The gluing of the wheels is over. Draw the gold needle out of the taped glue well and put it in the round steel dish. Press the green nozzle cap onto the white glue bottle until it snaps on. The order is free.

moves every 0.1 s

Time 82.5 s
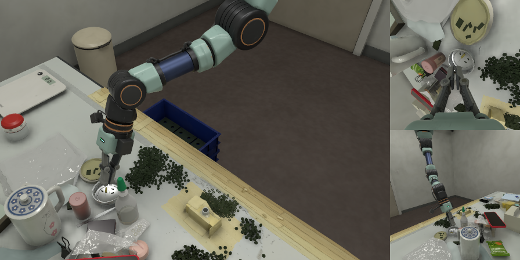C545 R448672379473589463566545560003e529599436

R499500499500500500500
hold
hold
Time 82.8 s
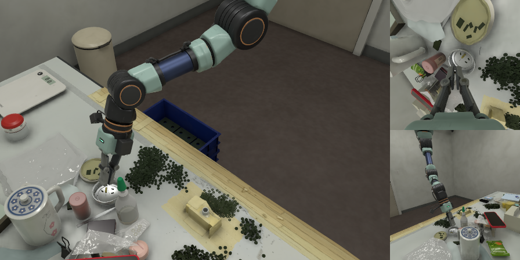C545 R448672378473589463566545560003e528598435

R500506499
R500513500
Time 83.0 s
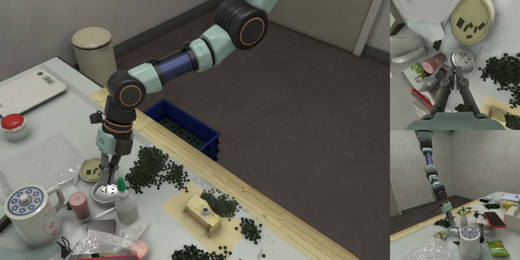C545 R448673378473589463566545560003e528598435

R500516500
R500515501
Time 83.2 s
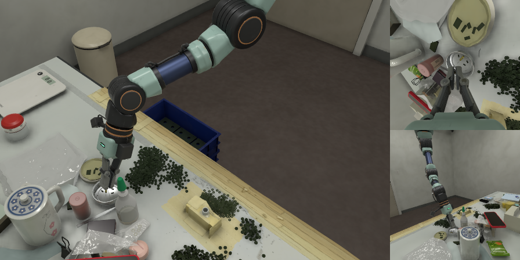C545 R448676378473589463566545560003e526597434

R500512500
R501509500
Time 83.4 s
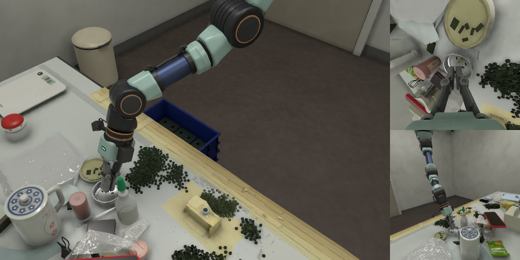C545 R448679378473589463566545560003e525596434

R500506500
R500503500
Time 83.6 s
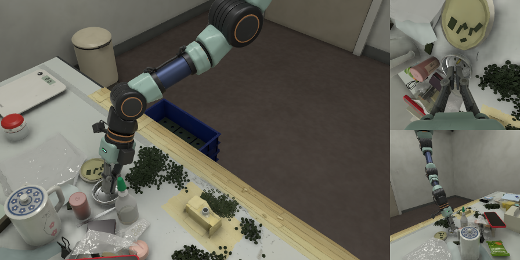C545 R449680378473589463566545560003e525595433

hold
R501501500500500500504
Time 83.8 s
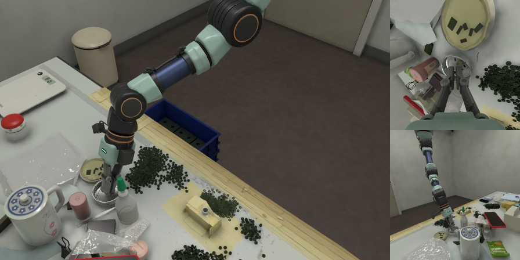C545 R448680378473589463566545560003e524595433

hold
hold
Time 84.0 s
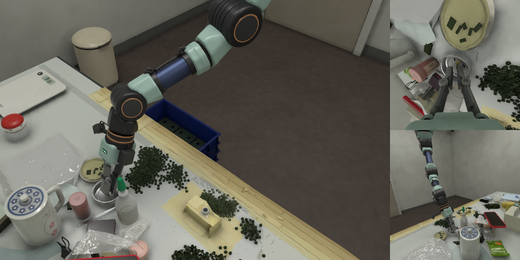C545 R449681378473589463566545560010e524595433

hold
hold
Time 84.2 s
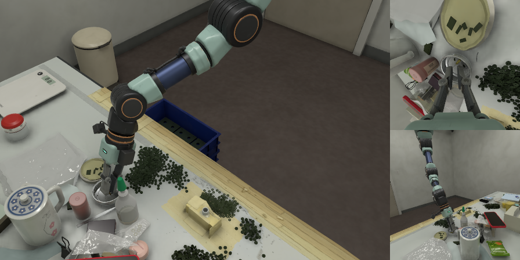C545 R449681378473589463566545560010e524595433

hold
hold
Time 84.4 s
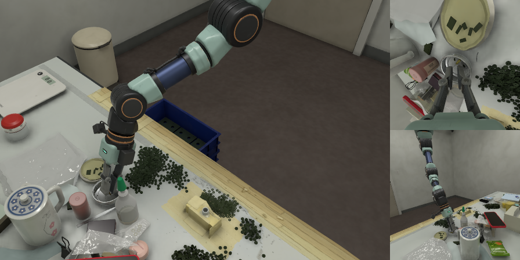C545 R449681378473589463566545560010e524595433

R500490501
R502480502500500500530
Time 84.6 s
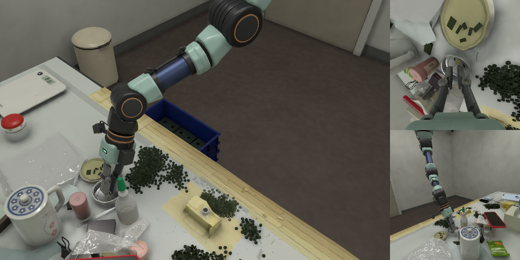C545 R448679378473589463566545560010e525596434

R508470505
R513466508500500500540
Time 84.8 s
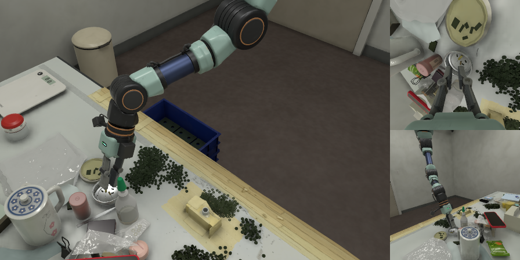C545 R450673379473589463566545560019e530599436

R519464512501500500540
R522465514500500500530
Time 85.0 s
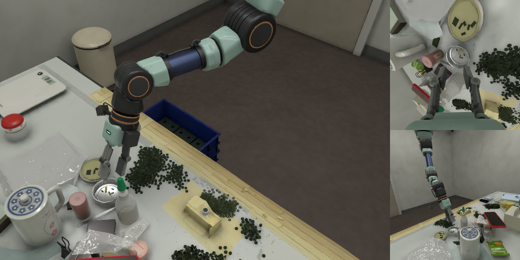C545 R453666382473589464566545560044e536603439

R524466515
R523471515500500499500
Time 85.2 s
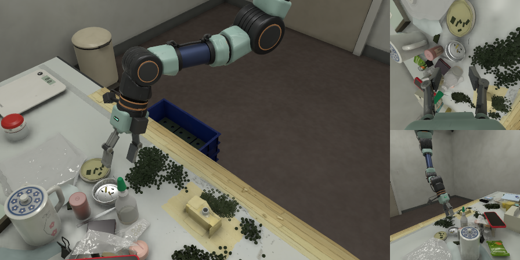C545 R458659385472589463566545560061e542606443

R518478512
R513486508
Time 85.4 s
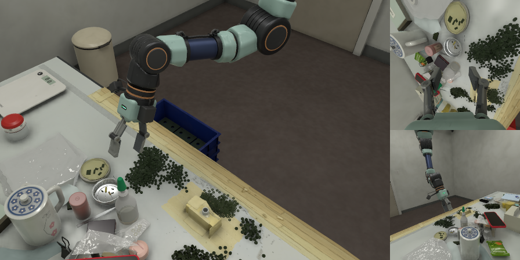C545 R462654388472589463566545560061e546608445

R506493504
R502498501
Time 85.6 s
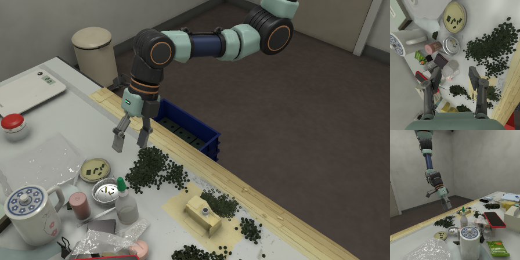C545 R464652389473589463566545560061e547608446

hold
hold
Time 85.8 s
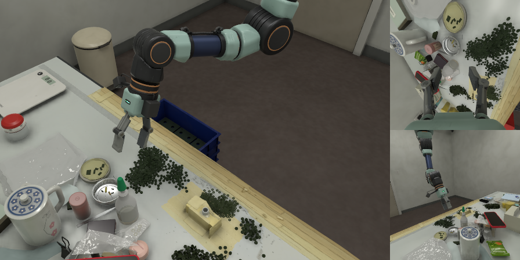C545 R464652389473589463566545560061e547608446

hold
hold
